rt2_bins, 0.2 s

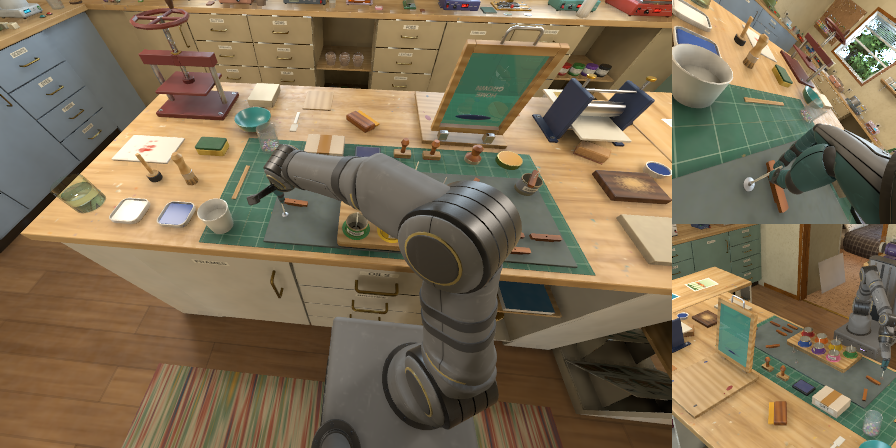R 431 355 80, 1 0 -100, 86 50 0, 0, tips 13 33 104, 14 46 105, 6 37 61. Base. Head 6 54. Camera 12 167 572, 58 6 -81, 10 -99 0

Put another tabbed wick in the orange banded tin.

0 128 128 128 128 128 128 255 128 127 128 128 130 128 128 128 128 128 128 128 128 128
